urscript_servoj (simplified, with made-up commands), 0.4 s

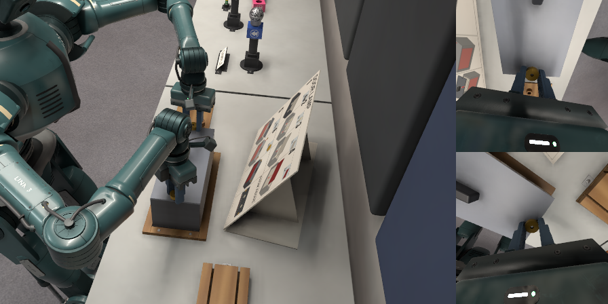R joints 79 38 -79 110 -97 97 28, 418 -127 130, -1 0 -100, 68 -73 0, 26. L joints 97 39 -101 110 -87 82 -28, 419 133 130, 0 0 -100, -99 16 0, 24. Torso joints 426. Base. Camera 573 -832 927, -4 74 -67, 99 10 5
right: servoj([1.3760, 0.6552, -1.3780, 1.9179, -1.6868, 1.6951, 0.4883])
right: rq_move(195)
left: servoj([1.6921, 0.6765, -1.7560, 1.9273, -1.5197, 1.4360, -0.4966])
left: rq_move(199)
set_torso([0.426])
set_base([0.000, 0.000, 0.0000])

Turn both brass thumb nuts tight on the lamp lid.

right: servoj([1.3432, 0.6456, -1.3398, 1.9103, -1.7065, 1.7241, 1.3886])
right: rq_move(255)
left: servoj([1.6621, 0.6798, -1.7221, 1.9258, -1.5365, 1.4584, -1.4044])
left: rq_move(255)
